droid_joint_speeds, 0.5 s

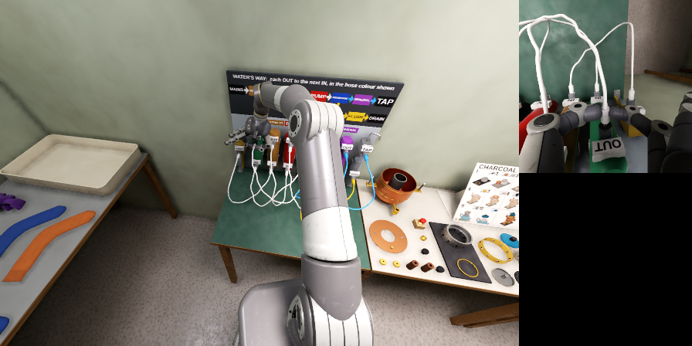R joints 8 53 18 62 -26 76 -85, 773 66 1046, 3 17 -98, 36 92 17, 7, tips 0 -17 156, 30 126 156, 0 14 158, -30 125 156. Torso joints 844. Base. Head -8 48. Camera 18 146 1712, 66 -9 -74, -14 -99 0

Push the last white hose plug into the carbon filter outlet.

[0.00, 0.05, -0.01, -0.09, -0.02, 0.06, -0.04, 1.00, 0.000, 0.000, 0.000, 0.000, 0.000, 0.000, 0.000, 0.000, 0.000, 0.000, 0.000, 0.000, 0.000, 0.000, 0.000, 0.000, 0.00, 0.00]
